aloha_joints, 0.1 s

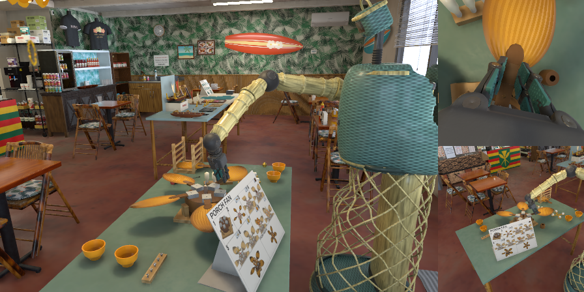R joints 103 -15 40 62 128 78 -12, 776 163 889, -14 -39 -91, -94 34 0, 27. Torso joints 723. Base. Camera 506 1667 1491, 18 -94 -27, -98 -18 -2
[1.804, -0.257, 0.704, 1.083, 2.233, 1.367, -0.204, 0.24, 0.723, 0.000, 0.000, 0.000]

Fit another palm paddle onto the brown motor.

[1.757, -0.273, 0.750, 1.004, 2.187, 1.426, -0.206, 0.00, 0.724, 0.000, 0.000, 0.000]
